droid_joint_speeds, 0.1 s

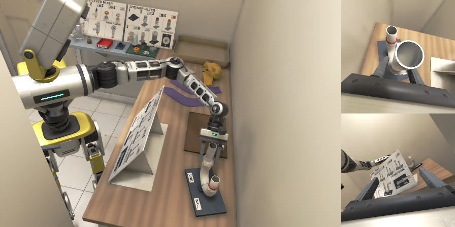R joints -49 10 -2 128 -60 59 -88, 216 -59 136, 46 85 26, 85 -34 -41, 110. L joints 96 83 -105 77 -53 58 -60, 487 478 164, 47 -42 -77, -67 -75 0, 50. Torso joints 472. Base. Camera 878 -15 923, -61 43 -67, 50 86 10

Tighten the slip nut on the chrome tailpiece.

[0.00, 0.00, 0.00, 0.00, 0.00, 0.00, -0.01, 0.00, -0.36, -0.70, 0.16, -1.29, 0.59, 1.25, -1.69, 0.64, 0.001, 0.000, 0.000, 0.00]
